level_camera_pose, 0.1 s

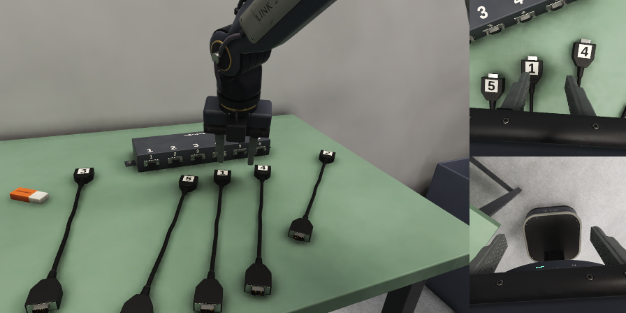R 614 123 427, 0 100 0, 92 0 -40, 110. L 16 284 583, 2 94 34, 100 1 -6, 46. Camera 346, 2 44 90, 100 -5 0
R654531357500600500592500460110 L504571396502594534600501494046

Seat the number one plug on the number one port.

L499574398501593538600500497046
